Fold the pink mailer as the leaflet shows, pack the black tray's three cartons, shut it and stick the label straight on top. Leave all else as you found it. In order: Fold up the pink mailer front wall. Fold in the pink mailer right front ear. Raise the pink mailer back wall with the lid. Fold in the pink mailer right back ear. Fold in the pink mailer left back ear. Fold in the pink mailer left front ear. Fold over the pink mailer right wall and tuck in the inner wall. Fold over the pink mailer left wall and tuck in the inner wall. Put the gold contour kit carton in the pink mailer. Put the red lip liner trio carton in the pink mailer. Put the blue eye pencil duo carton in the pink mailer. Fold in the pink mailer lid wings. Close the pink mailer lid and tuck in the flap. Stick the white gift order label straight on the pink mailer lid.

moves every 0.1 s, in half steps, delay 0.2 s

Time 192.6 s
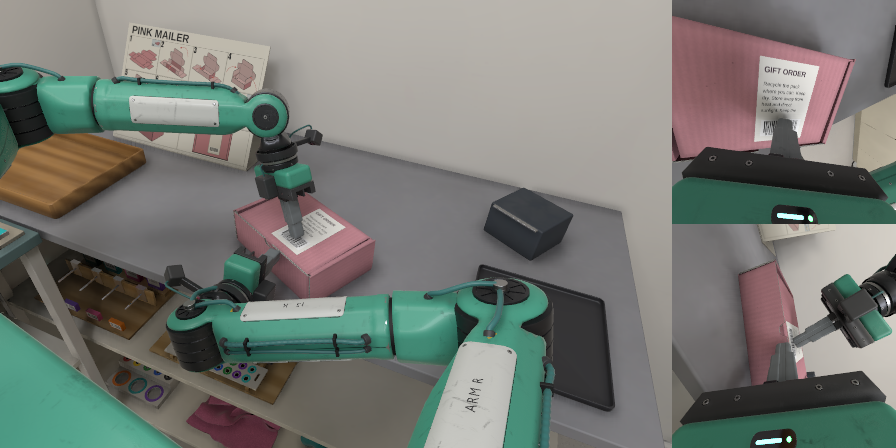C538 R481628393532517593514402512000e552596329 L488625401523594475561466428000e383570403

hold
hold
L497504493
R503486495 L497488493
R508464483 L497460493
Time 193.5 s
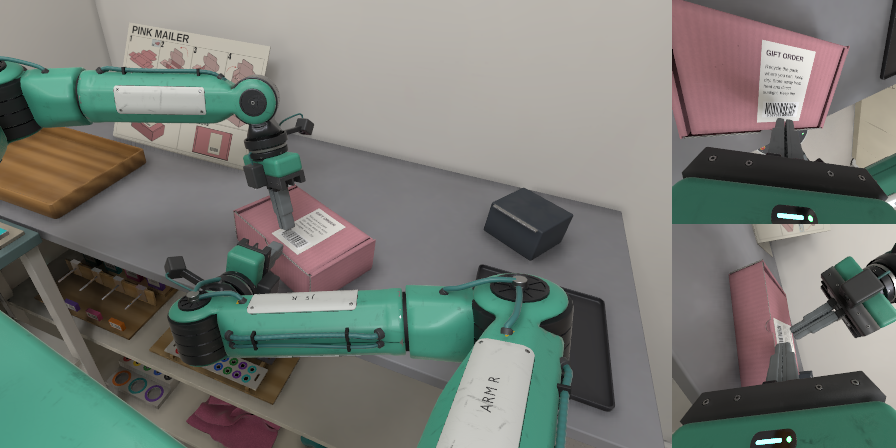C538 R485619390529522593519403517021e559592325 L483616403522594475561466428023e379568402

R545448481485486521540 L437456564500500502540e465486490
R551450474486488519540 L438454562500500502540e468482489
R553452471486488519540 L436454562500500500528
R556456469486488519540 L436456562
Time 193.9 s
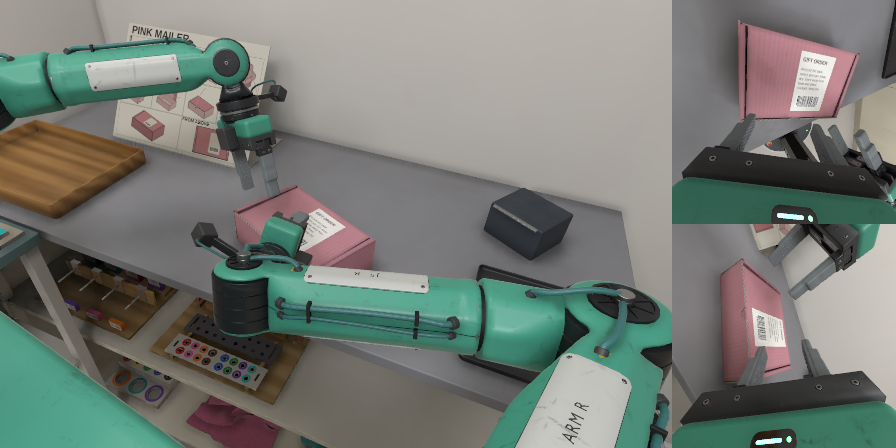C538 R494608386516536592531410530070e575584314 L469608416522594474561466429102e370565400

R555454471488488518500 L435456564
R555456471488490518500 L435456564
R544464477491492514500 L449464548e493488496
R521482486 L477482522e498490498
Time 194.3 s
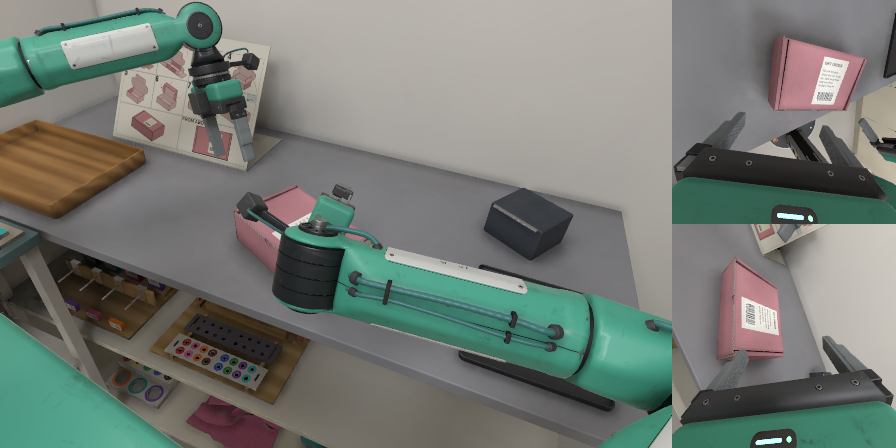C538 R506599380503546589539418541110e590578297 L455599430523594474561465429110e364564398

L495496503
hold
hold
R500498498500500500500
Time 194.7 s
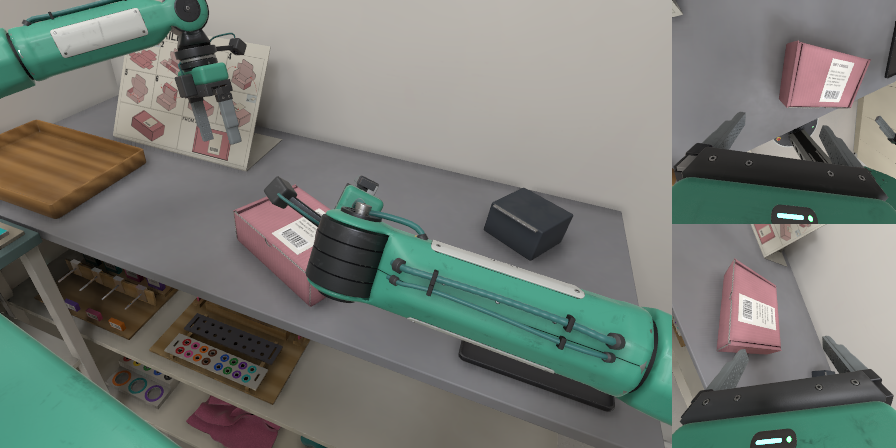C538 R509597379500548588541420544110e593577292 L452597433522594474561466429110e363562397

hold
hold
hold
hold
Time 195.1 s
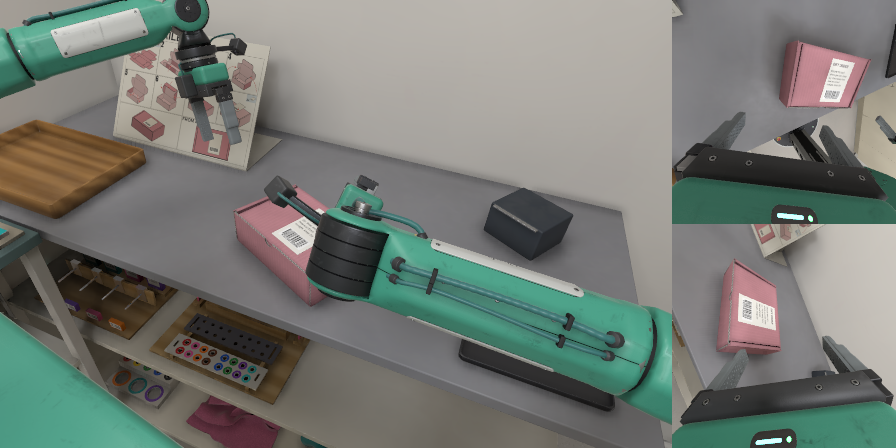C538 R509597379500548588541420544110e593577292 L452597433522594474561466429110e363562397

hold
hold
hold
hold
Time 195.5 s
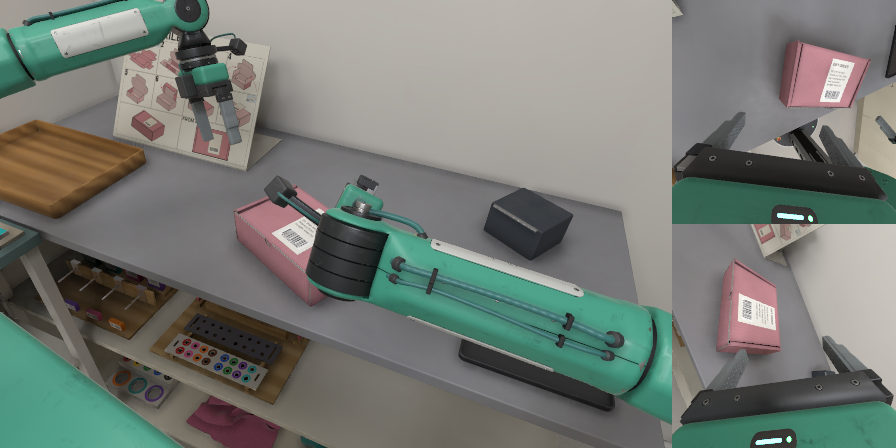C538 R509597379500548588541420544110e593577292 L452597433522594474561466429110e363562397

done
